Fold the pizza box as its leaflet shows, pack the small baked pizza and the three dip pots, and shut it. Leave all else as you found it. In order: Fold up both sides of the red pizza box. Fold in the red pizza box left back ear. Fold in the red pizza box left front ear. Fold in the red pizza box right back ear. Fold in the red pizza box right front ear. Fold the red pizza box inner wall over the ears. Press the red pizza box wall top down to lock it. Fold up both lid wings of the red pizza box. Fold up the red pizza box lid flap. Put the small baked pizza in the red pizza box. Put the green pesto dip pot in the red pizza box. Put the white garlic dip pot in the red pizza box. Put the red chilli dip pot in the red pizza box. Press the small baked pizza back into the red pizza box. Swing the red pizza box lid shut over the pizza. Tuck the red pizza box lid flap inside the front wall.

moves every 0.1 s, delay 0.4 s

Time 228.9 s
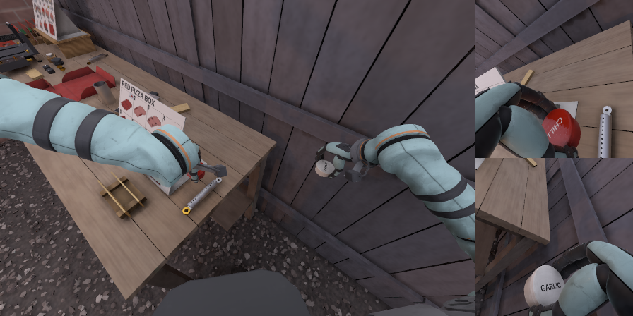C551 R562602325500600500470500596039t513511604i518564605m503562605e618588257 L472594317500600500512500401039t512486604i518435605m503435605e405523291 E492544

hold
hold
hold
hold
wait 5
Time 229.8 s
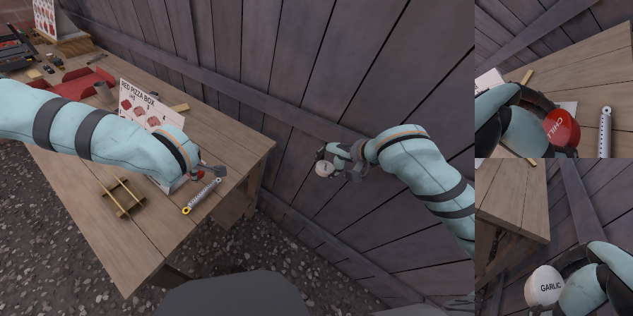C551 R562602325500600500470500596039t513512604i518564605m503562605e618588257 L472594317500600500512500401039t512486604i518435605m503435605e404523291 E492544

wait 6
B495498506
B484494517
Lt503478496m501507499 B475491526
B477492525
B487496514
B493507507
Lt501479495i499515497 B494523509
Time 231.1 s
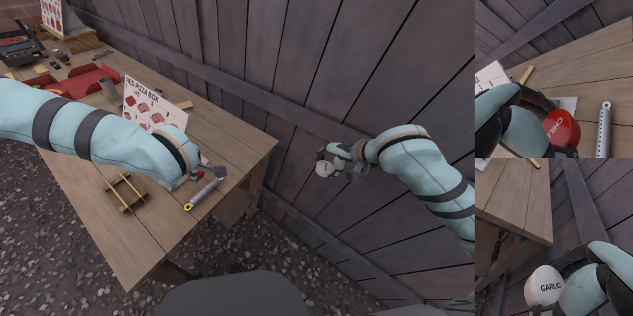C551 R562602324500600500470500596039t513512604i518564605m503562605e619588254 L472594316500600499512499401039t512486604i518435605m503435605e405523290 E492544

Lt501480496m500506499 B491537515
B488546520
Lt501479495i499516497 B488546520
B491540519
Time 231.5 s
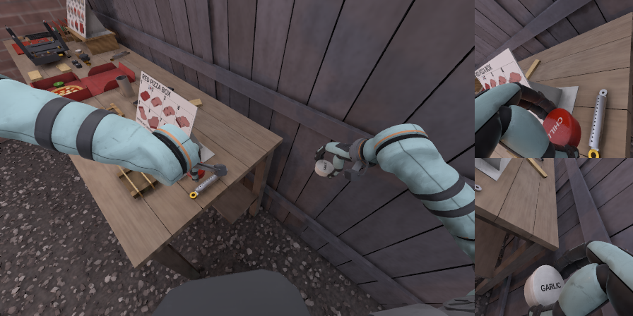C550 R561602327499600501470499595039t513512604i518564605m503562605e618589260 L471594319499600500512501401039t513487605i518435605m503435605e404524294 E492544

B495528514
B498514507
B496510494
B489519477
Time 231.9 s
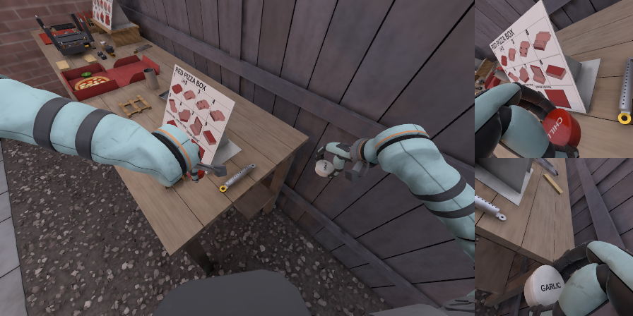C551 R562601325500600500470500596039t513512604i518564605m503562605e622588257 L472594317501600500512500401039t513486604i518435605m503435605e409523292 E492544

B482530464
B479535459
B481532463
Lt501480496i500515497 B487522475
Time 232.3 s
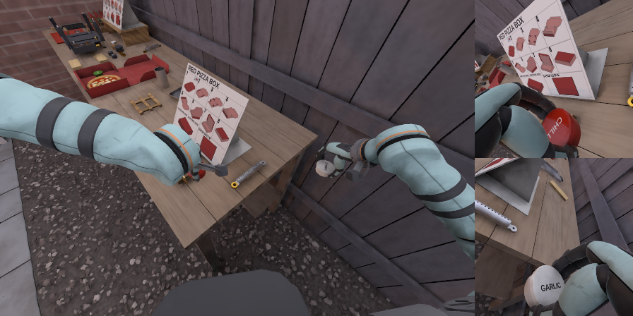C551 R562602325499600500470500596039t513512604i518564605m503562605e618588257 L472594317500600499511499401039t513486604i518435605m503435605e404523289 E492544

B494510488
B497509487
B495518473
Rt500518497m501494498 Lt501481496 B491529458
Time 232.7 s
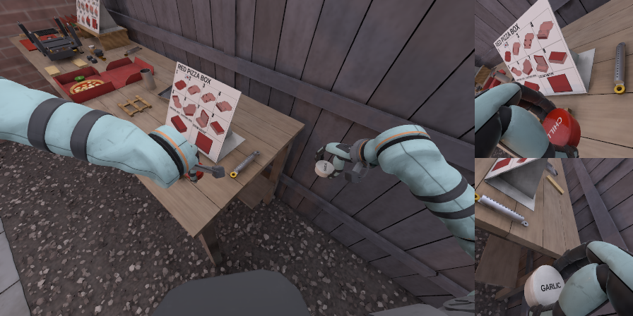C550 R562600326501600501470499595039t513512604i518564605m503562605e621588262 L472593318501600501512501401039t513486604i518435605m503435605e406523293 E492544

B488538446
B487544438
B486548433
B486548433
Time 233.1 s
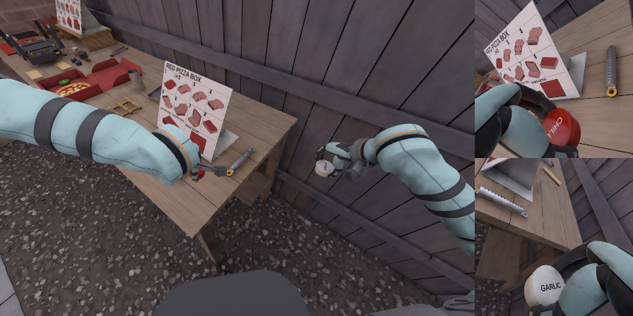C551 R560603324499600499470500596039t513512604i518564605m503562605e615588257 L471594316499600499512499401039t513486604i519435605m503435605e401523287 E492544

Rt501519497 B487545436
B489539444
B491531456
B493521471
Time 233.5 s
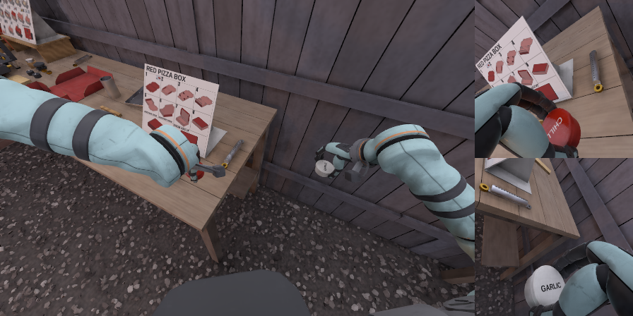C551 R561601326500600501470499595039t512512604i518564605m504562605e620588263 L472594318500600500512500401039t512486604i519435605m503435605e405523291 E492544

B497510486
B500507493
B501514488
Li498514497 B503526477
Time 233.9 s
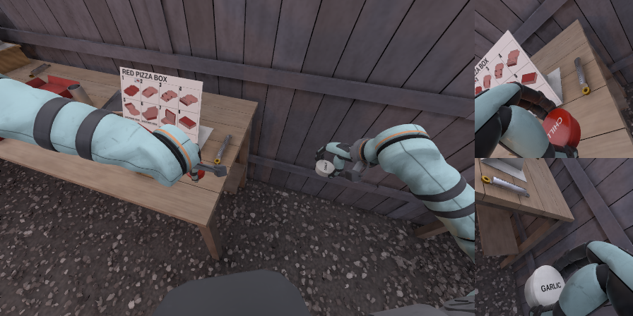C551 R562601326500600500470500596039t512512604i518564605m504562605e620588260 L472594318500600500512500401039t512486604i519435605m503435605e406523291 E492544

B505538467
Lt502482496 B506548459
B506555453
B507559449
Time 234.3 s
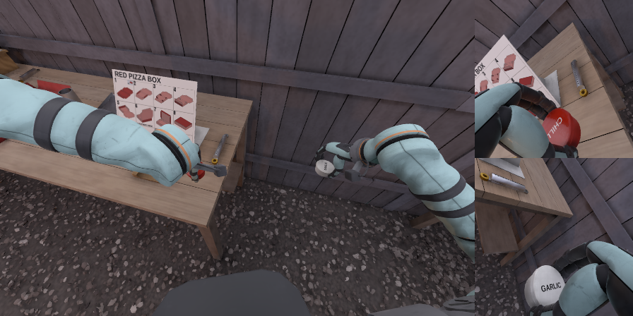C551 R561602325499600500470500596039t512512604i518564605m504562605e616588258 L471594317499600500512500401039t512486604i519435605m503435605e402523289 E492544

Lt502479496i500515497m501507498 B508562446
B509562446
B508560449
Rt502519497 B508555454
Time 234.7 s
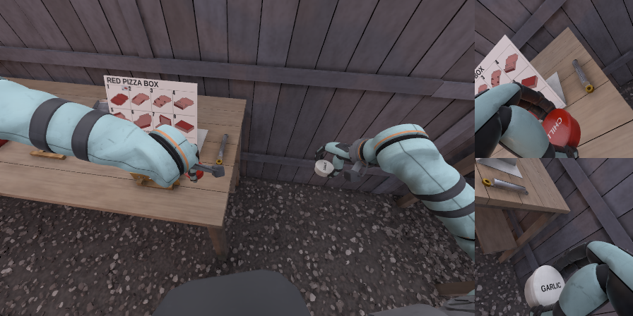C551 R561601325500600500470500596039t512512604i518564605m504562605e621588261 L471594317500600500512500401039t513487604i517435605m503435605e406523289 E492544

B506547459
B504537467
B503526477
B501513488
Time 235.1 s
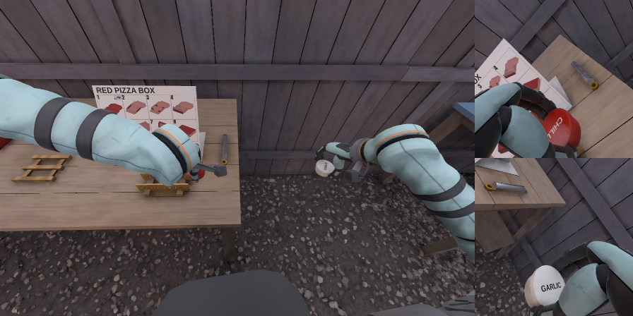C551 R562601326500600501470499595039t512512604i518564605m504562605e621588261 L472594318500600500512500401039t513487604i518435605m503435605e407523291 E492544

B500505496
B500504500
B500508501
B500513501
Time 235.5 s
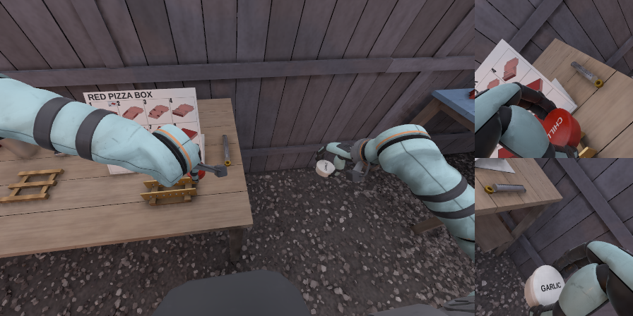C551 R562601325500600500470500596039t512512604i518564605m504562605e620588257 L472594317501600500512500401039t513487604i518435605m503435605e407523290 E492544

B500518500
B501523500
B501528500
B501532500
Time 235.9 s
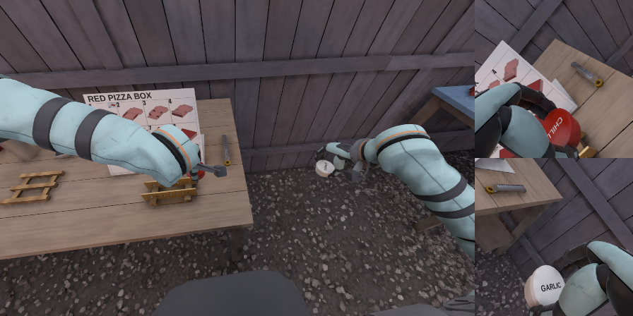C551 R561602325499600500470500596039t512512604i518564605m504562605e617588257 L471594317499600500512500401039t513487604i518435605m503435605e403523290 E492544

B501536500
B501540500
B501544500
B502548501
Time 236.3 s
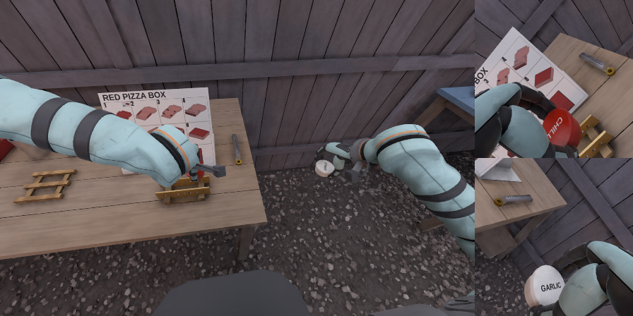C551 R561602325500600500470500595039t512512604i518564605m504562605e620588257 L471594317500600500512500401039t513487604i518435605m503435605e405523291 E492544

B502552501
Rt503520497m500493498 B502555500
B502558500
B502561500
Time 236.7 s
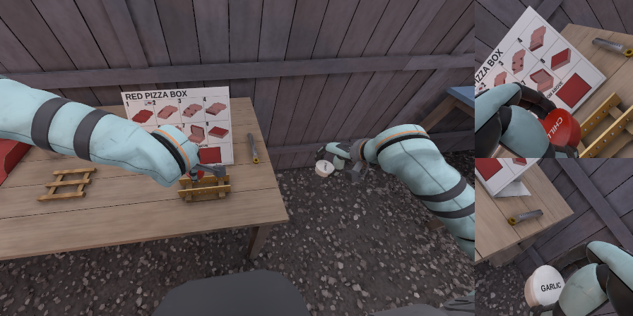C551 R561602325500600500470500596039t512512604i518564605m504562605e620588257 L471594317500600500512500401039t513487604i518435605m503435605e406523291 E492544

B502564500
B502566500
B502568501
Rt500519497i499486498 B502569501
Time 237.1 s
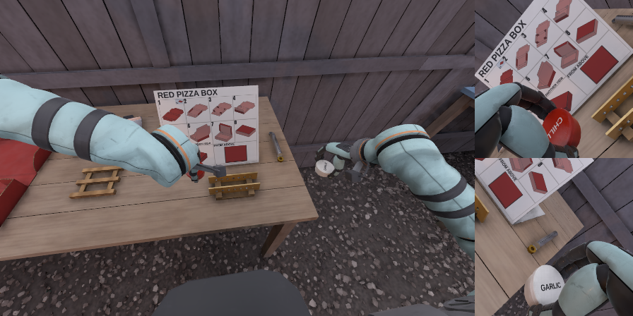C551 R561602325500600500470500595039t514512604i518564605m503562605e621588257 L471594317500600500512500401039t513487604i518435605m503435605e407523291 E492544

B502570500
B502572500
B502573500
Rt501518497i500487497 B502573500
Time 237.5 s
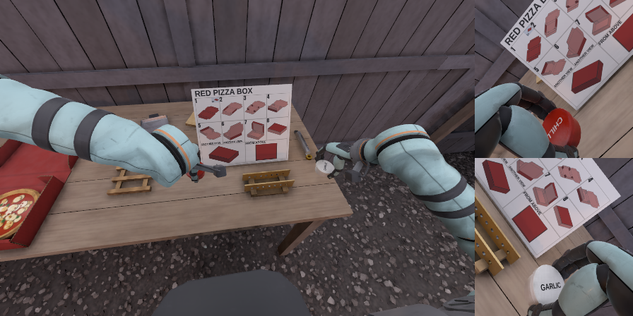C551 R561602325500600500470500595039t514512604i517564605m503562605e622588257 L472594317500600500512500401039t513487604i518435605m503435605e408523291 E492544

Rt500511499i500491498m501496499 B502574501
B503574501
B503573500
Rt500514498i499490498 B502572500
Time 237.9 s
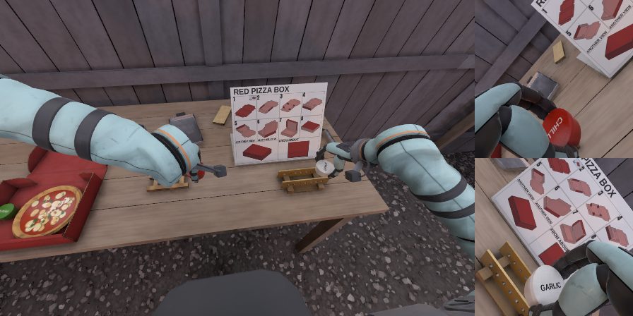C551 R561602325500600500470500596039t513512604i517564606m503562605e622588257 L472594317500600500512500401039t513487604i518435605m503435605e408523291 E492544

Rt501516498m500495499 B502571500
Ri499489498 B502570500
B502569500
Rm501495498 B502567501
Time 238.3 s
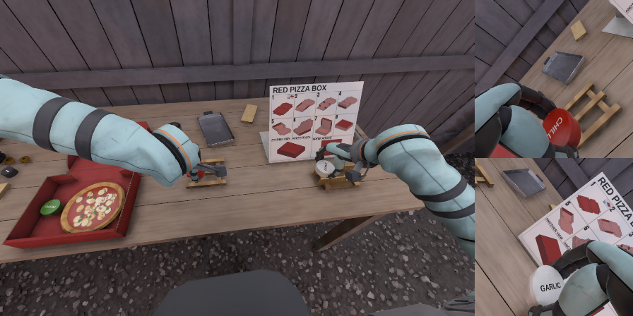C551 R562602325500600500470500596039t513511605i518564605m504562605e622588257 L472594317500600500512500401039t513487604i518435605m503435605e409523291 E492544

B502564501
B502562500
B502559500
B503556500
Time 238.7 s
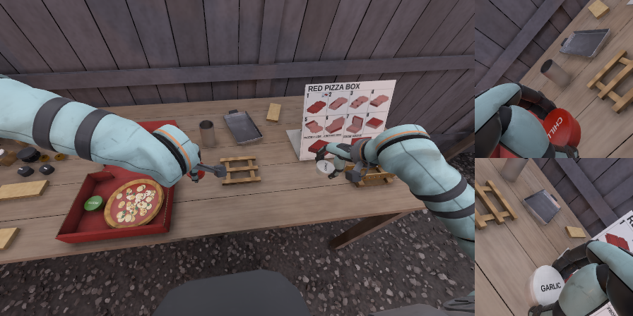C551 R562601325500600500470500596039t513511604i517564605m503562605e622588257 L472594317500600500512500401039t513487604i518435605m503435605e408523291 E492544

B502554499
Rt501517498 B502552498
Rt501518497i499488498m500494499 B502548499
Rt501517498i499489498 B500543501
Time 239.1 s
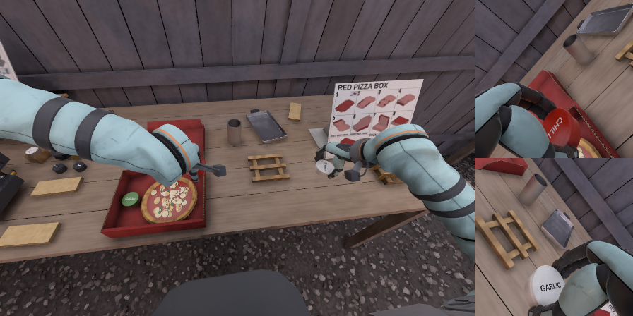C551 R561602325499600500471500596039t513511604i517564605m504562605e620588257 L471594317500600500512500401039t513487604i518435605m503435605e406524291 E492544

B499538502
Rt501516498 B500532501
Ri500489498m501495498 B502526500
Rt501515498 B502522500
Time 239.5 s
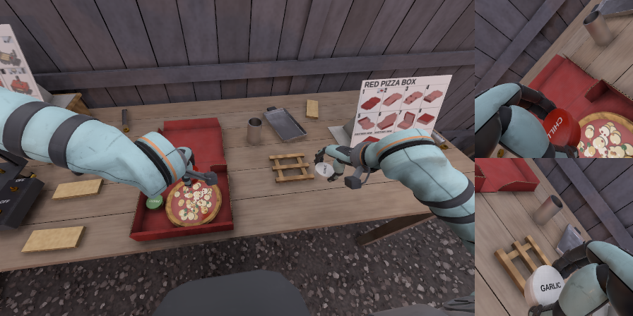C551 R559600321501600502470499595039t513511604i517564605m504562605e622586256 L469593313501600501512501401039t513487604i518435605m503435605e404521287 E492544

B501520500
B500516501
B500512501
B500507500
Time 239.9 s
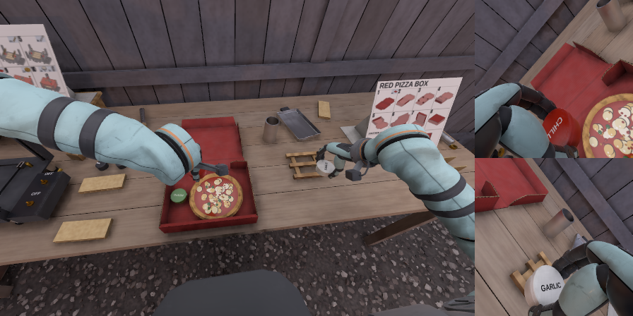C551 R562602325499600499470500596039t513511605i517564605m504562605e618588255 L472594317500600499512499401039t513487604i518435605m503435605e405523289 E492544

hold
hold
hold
hold
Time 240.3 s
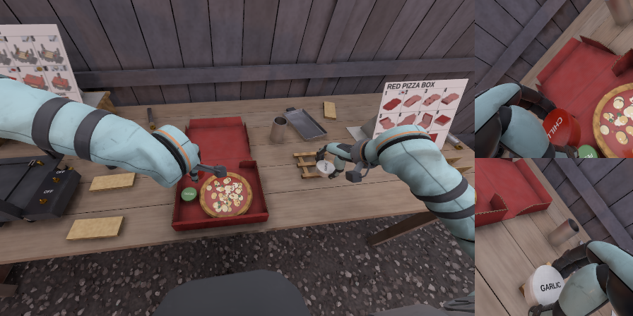C551 R562601325500600501470499596039t513511605i518564605m504562605e620588258 L472594317501600500511500401039t513487604i518435605m503435605e406523292 E492544

hold
hold
hold
hold
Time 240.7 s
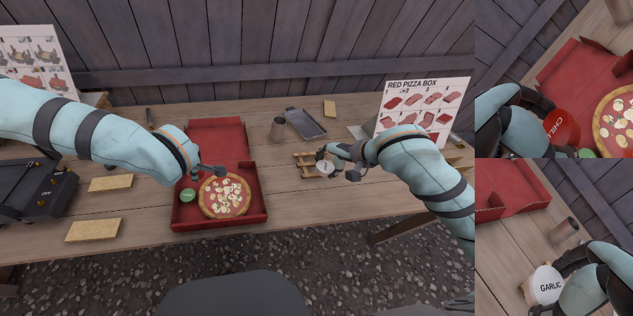C551 R561602325500600500470500596039t513511605i518564605m504562605e617588256 L472594317500600500512500401039t513487604i518435605m503435605e404523290 E492544

hold
hold
L495504503500510500500
L492510508500520500500
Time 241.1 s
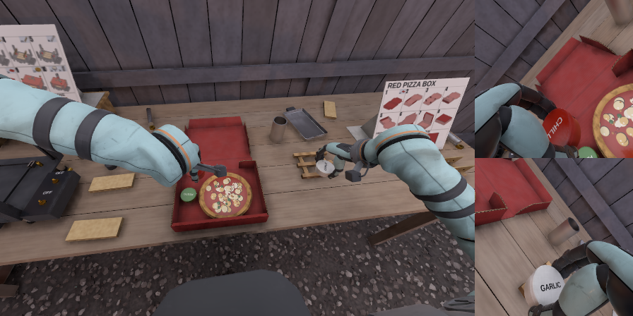C551 R562601325500600500470500596039t513511605i518564605m504562605e618588257 L472594317500600500512500401039t513487604i518435605m503435605e405523291 E492544

L490512510500523500500
L490512510501524499500
L491512509501524499500
L491511509500524500500
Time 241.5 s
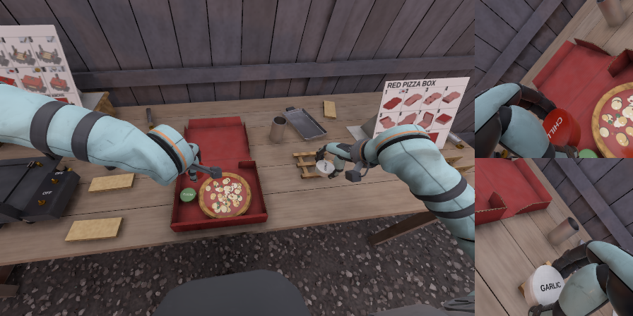C551 R561602325500600500470500596039t513511605i518564605m504562605e618588257 L471595319500600500501500400039t513487604i518435605m503435605e402525290 E492544

L491511510500523500500
L491512510500523499500
L491512510500524499500
L491512510500524500500
